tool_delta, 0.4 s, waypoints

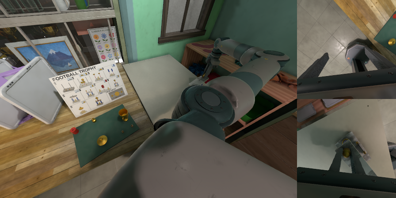R 487 522 706, 0 100 0, -14 0 -99, 26. L -503 322 -172, 0 100 0, 23 0 97, 128. Base. Head -55 50. Camera 717, 0 76 65, 100 0 0

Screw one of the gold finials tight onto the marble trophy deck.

R500501503500500543474 L500500500500500500500 B500500500
